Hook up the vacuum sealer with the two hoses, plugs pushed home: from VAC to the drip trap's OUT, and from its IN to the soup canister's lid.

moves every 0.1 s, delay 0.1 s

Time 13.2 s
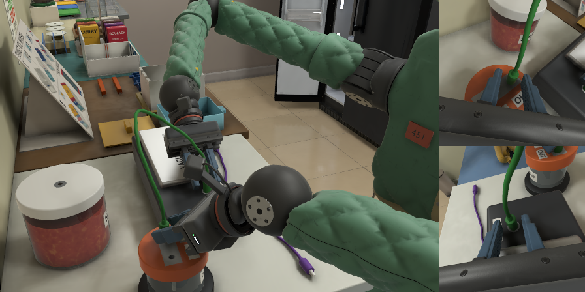C528 R493613418529555422406500466032e491559585 L477606377428556541550501587032e625579288

R499468513501500501500 L515489494499501499500
R500456518505500502500 L521488492496502497500
R502452522510500502500e511483508 L526488491493503494500
R506463527516501503500 L531490493488505489500
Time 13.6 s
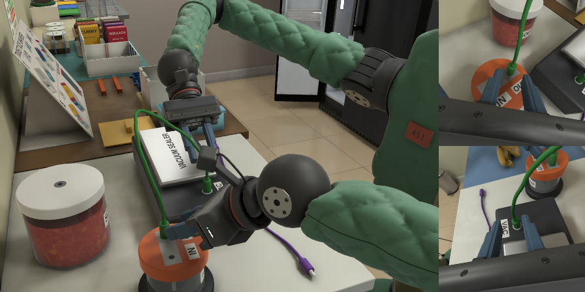C528 R492599424528559424406500466032e495557590 L484602374430559540551503586032e630577287

R510479531522501505500 L535493495483507485500e502469504
R512496534526501506500 L535499500481508483500e494467508
R511507536528501506540 L534504503480508482508e487468511
R509511538528500506540 L532510506480509481500e481471513
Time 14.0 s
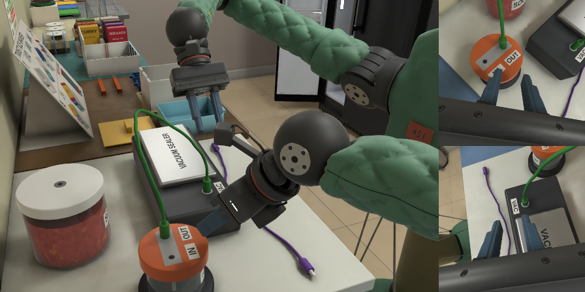C528 R495592437522581445405504468032e501547593 L497601373447580530560510579032e633565288

R509509539527499506540 L532513507480509481500
R509507542527499507540 L533516508479509481500
R509505543527499508525 L533517509479509482500
R508505543527498509500 L532518508479509482500
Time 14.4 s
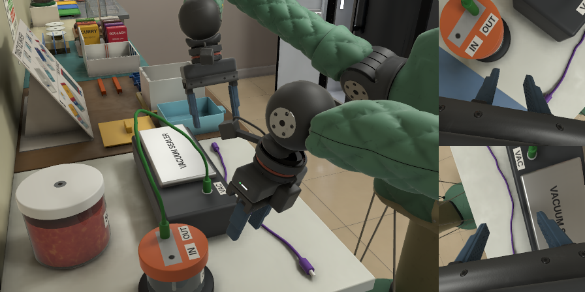C528 R498596453514597478405507469084e505537591 L510606376473596510573514567040e626553293

R509509541527497509500e505473483 L531518507479509482500e469476523
R508515539526497510500e502476481 L530516507479508482500e468476525
R508522540526497510500 L530515507479509482500e467477527
R508526539524498511500 L528513506480508483500
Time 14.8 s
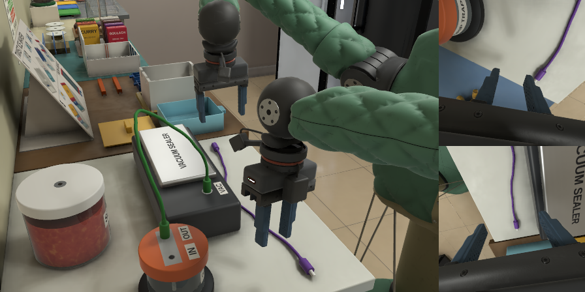C528 R501601470500599514405505468084e508527588 L522614379497599483583512554040e616543301

R507530538523498511500 L527512506480508484500
R505529534520498510500 L524511506483507486500
R503527531517498508500 L521509505485506488500e473489524
R503523525513499506500 L517508504488505490500e478483526
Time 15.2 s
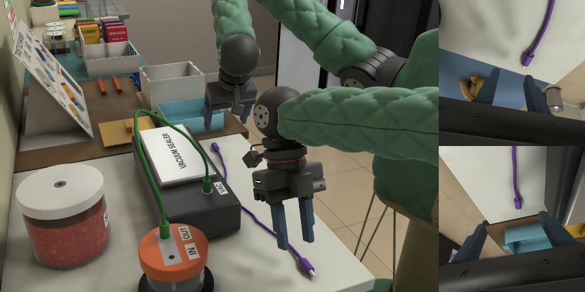C528 R502613485486589542406501467084e509519580 L532619381514590458591505542040e605535311

R502519519510500504500 L513505504491503492500e483476527
R502513512507500502500 L509502503495502495500e489483519
R502508507504500501500 L506500501497501497500
R502503503502500501500
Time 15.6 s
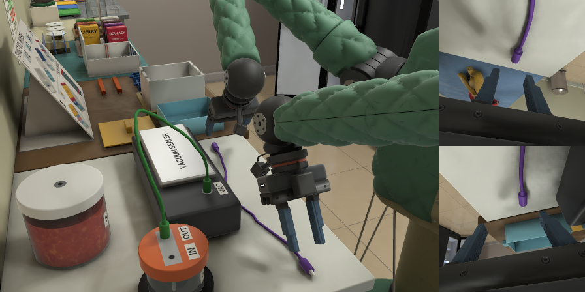C528 R502621492481582553406501466084e506517575 L536621383521582447593501538040e599526321

hold
L501499500
hold
R501499500
R501502500 L501502500
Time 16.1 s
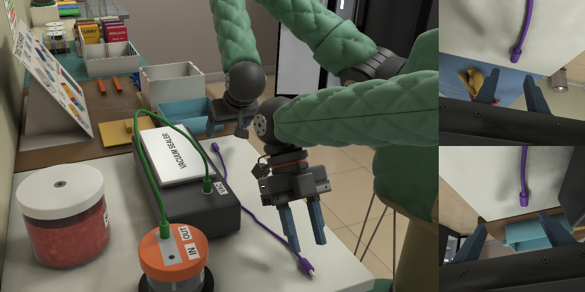C528 R502621493481582554406500466084e506517574 L537621383521582447593500538040e598526322

R501505500 L501505500
R501510500 L501511500
R501514500499499500500 L501515500
R501516500 L502516500
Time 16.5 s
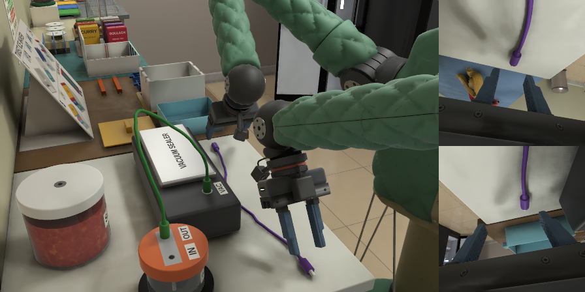C528 R502624493481582554406500466084e505517573 L536624383521582447593500538040e597528322

R501516500 L502515500
R501513500 L502512500
R501510500 L501510500
R501506500 L501506500
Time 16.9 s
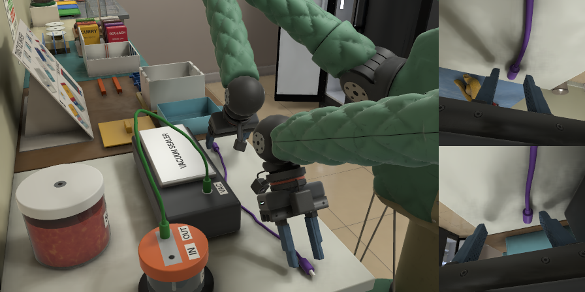C528 R502631493481582554406500466084e502520571 L537631383522582447593500538040e594532321

R501503501 L501504500
hold
R501500500
R501500500500499500460 L502500500500501500461
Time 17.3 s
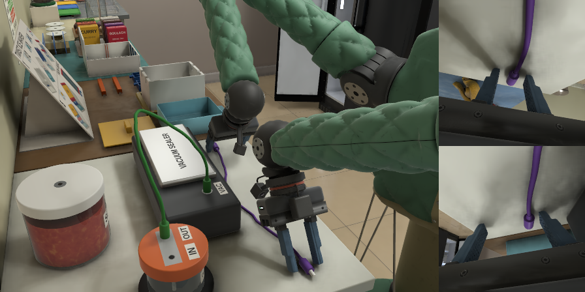C528 R502633493480582553406500466084e501520570 L537633383521582447593500538040e593533321

R501500500500499500460
R501500500500500500460
R501500500500500500460
R501500500500500500460
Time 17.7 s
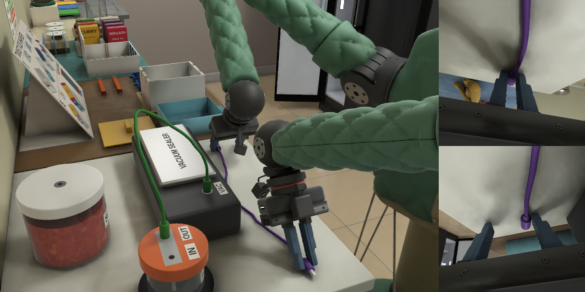C528 R502633493480582553406500465051e501520570 L537633383521582446593500537015e593533321

R501500500500500500460
R501500501500500500467
hold
hold
